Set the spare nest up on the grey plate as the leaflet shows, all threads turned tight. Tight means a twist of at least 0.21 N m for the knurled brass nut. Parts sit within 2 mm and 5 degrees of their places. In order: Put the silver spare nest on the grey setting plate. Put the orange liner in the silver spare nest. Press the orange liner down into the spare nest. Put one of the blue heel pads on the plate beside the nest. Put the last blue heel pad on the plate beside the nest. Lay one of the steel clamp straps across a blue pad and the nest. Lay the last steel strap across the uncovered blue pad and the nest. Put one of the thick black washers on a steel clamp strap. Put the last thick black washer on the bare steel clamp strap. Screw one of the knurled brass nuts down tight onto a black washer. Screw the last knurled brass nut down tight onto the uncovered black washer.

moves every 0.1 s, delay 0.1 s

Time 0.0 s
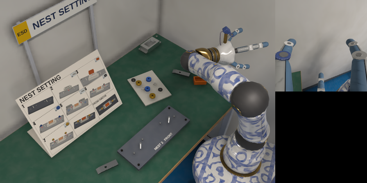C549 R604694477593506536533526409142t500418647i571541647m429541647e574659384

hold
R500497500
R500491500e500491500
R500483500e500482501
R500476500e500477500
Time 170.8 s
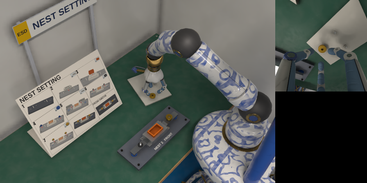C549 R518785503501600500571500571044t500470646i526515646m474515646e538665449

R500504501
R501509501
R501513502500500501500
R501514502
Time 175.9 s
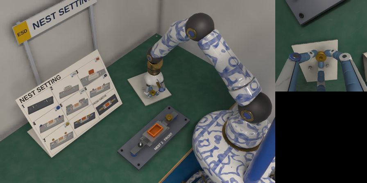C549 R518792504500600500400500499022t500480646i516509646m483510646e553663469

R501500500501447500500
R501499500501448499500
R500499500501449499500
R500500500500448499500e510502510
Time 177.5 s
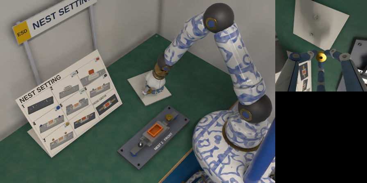C549 R512778494471593523531532410022t500480646i516509646m483510646e561648455

R482486459509493516500
R484488462509493516500
R486492462507493513500
R488495460504492509500
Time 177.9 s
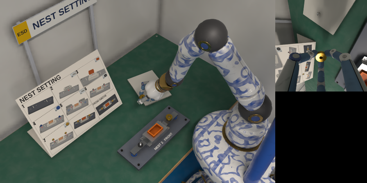C549 R505773478449581530531549418022t500480646i516509646m483510646e552646431

R489497459499492503500
R491498459495492497500
R492501459493492490500
R494502459492492485500
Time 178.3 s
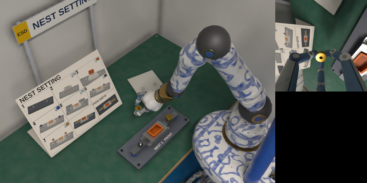C549 R501772460449583520541544420022t500480646i516509646m483510646e555644426

R496504459492493483500
R498504460493493483500
R500507460494493482500i481493490m520489488
R501509461495493482500
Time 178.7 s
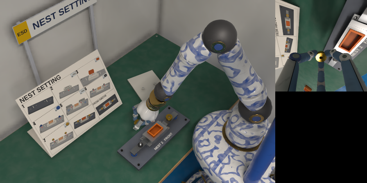C549 R501775443469595508557525422022t500481646i516509646m483510646e558643432

R502511467495494482500
R502512473496494482500
R502511482496496484500
R501510488497497487500
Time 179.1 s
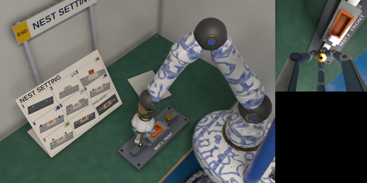C549 R503780431496600501567504426022t500481646i516510646m483510646e552648439

R501508494
R501505498
R501502500500500500500
R500501500
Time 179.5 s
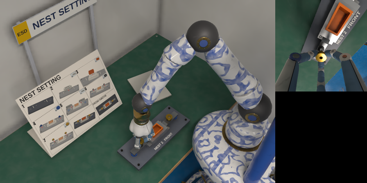C549 R504782429499600500568501427022t500481646i516510646m483510646e549651440

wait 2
Ri482492490
hold
R500500501
R501501502
R501502503
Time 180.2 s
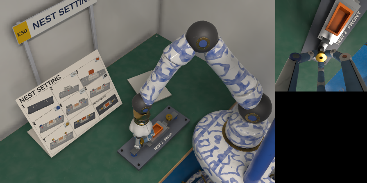C549 R503782430499600500568501427022t500481646i516510646m483510646e548651440

R501503503
R500504503
R500504501
R500504500
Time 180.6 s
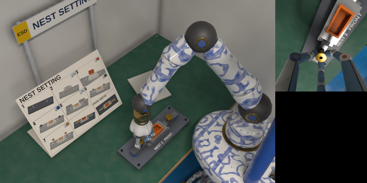C549 R504784431499600500568501427022t500481646i516510646m483510646e547652441

R501504500
R501504500
R500504500
R500504500
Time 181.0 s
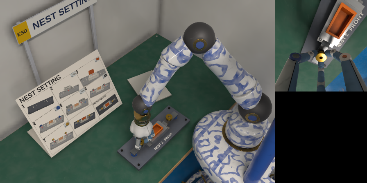C549 R504786431499600500568501427022t500481646i516510646m483510646e546653441

R500503500t499514493i482491491m521490488
hold
R500501501
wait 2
R500501500500522500500
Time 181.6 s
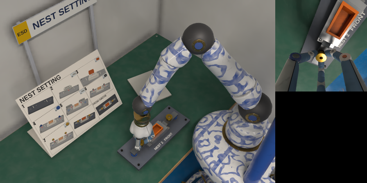C549 R504786431499600500568501427022t500481645i516510646m483510646e546654441

R500501500499544500500
R500500500499555500500e497498479
R500501500499556500500
R500501499499556500500
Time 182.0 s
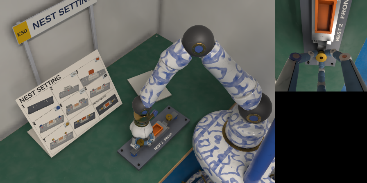C549 R504787431500600500505500400022t500481645i517509646m484511646e545653434

R500500499499556500500t499513494i480493490m519488488
R500501499499556500500
R500501499500556500500
R500501499500556500500
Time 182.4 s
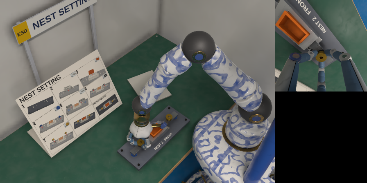C549 R504787431500600500439500420022t500481645i517509646m484511646e544653427

R500501499499556500500
R500501499499556500500e498502480
R500501499499555500500
R500501499500555500500
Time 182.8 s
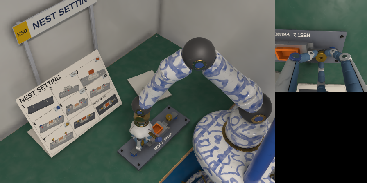C549 R504787431500600500401500488022t500481645i517509646m483510646e544653419

R500501499500555500500
R500501499499555500500
R500501499499556500500
R500501499499556500500t499513494i481494491m520488488e498506477
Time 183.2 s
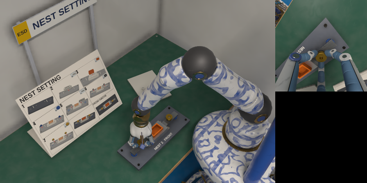C549 R504787431500600500422500563022t500481645i516510646m483511646e543655412

R500501499500556500500
R500501499500555500500
R501501499500556500500
R501501499499556500500
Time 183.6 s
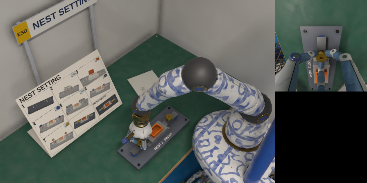C549 R503787431500600500491500600022t500482645i516511646m483511646e543658402

R501501499499555500500
R501501499499555500500
R501502499500556500500t499509496i485494493m515490492
R501502499500556499500t500503499i495498498m505497498e498514477
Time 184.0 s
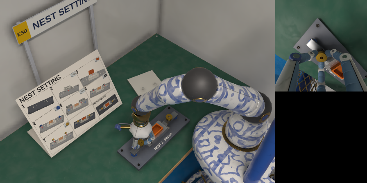C549 R503786431500600500565500576023t500482645i516511646m483511646e542661395

R502502498499552499500t500499500i500501500m499500500
R502502498499533500500t500499500i500501500m499501500
R502502499500513500500t500498500i500501500m497500500
R501501499t500498500i500502500m497501500
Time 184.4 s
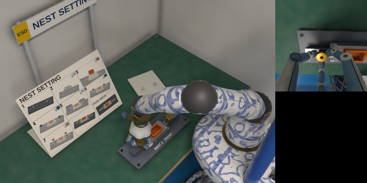C549 R503787431500600501597500525027t500480646i520511647m482512646e542665390

Rt500497500i501502499m497501500
Ri500502499
R501500500499496500500
R501499501500478500500i499501499
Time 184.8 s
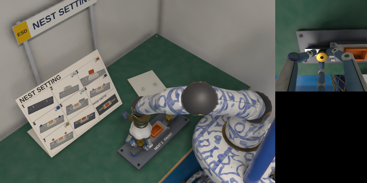C549 R503787431500600501597499526032t500477646i522513646m480513646e542665390

R500499501500458500500
R500498501500448500500i501501500m499500500e501490516
R500498501500445500500t500499500i502500500
R500498501501445500500t500498501i502500501m498500501
